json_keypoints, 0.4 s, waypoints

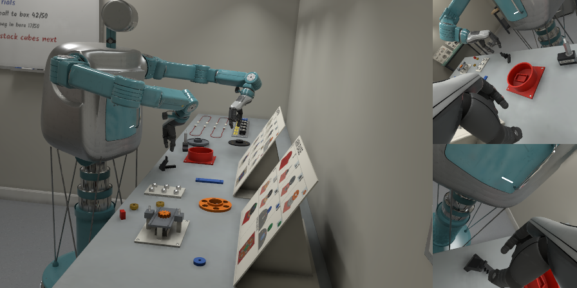R 341 32 98, 0 -1 -100, -81 58 0, 21, tips 15 22 125, 15 71 126, 6 43 74. L 466 401 145, 0 0 -100, 17 99 1, 24, tips 15 -20 125, 15 -74 125, 6 -43 74. Base. Camera 1184 -1386 533, -40 88 -24, 90 43 7
{"right": {"points": [341.3, 33.2, 217.6, 357.9, 20.6, 97.7, 324.8, 44.2, 97.6], "thumb": [14.7, 21.8, 124.7], "index": [14.9, 71.4, 125.7], "middle": [6.2, 43.4, 74.1]}, "left": {"points": [465.5, 400.4, 265.0, 469.3, 422.6, 145.1, 462.0, 379.4, 144.9], "thumb": [14.9, -19.6, 124.5], "index": [15.1, -73.7, 125.3], "middle": [6.3, -43.1, 74.0]}, "base": [0.0, 0.0, 0.000]}

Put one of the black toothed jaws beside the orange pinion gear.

{"right": {"points": [334.9, 23.4, 162.0, 350.9, 11.8, 41.9, 318.3, 35.9, 42.1], "thumb": [14.5, 21.8, 124.8], "index": [14.7, 71.3, 125.7], "middle": [6.9, 43.5, 74.3]}, "left": {"points": [465.4, 400.4, 265.3, 469.3, 422.8, 145.4, 461.9, 379.2, 145.2], "thumb": [14.8, -18.9, 124.1], "index": [14.9, -73.8, 125.3], "middle": [6.2, -43.3, 73.2]}, "base": [0.1, -0.2, 0.000]}
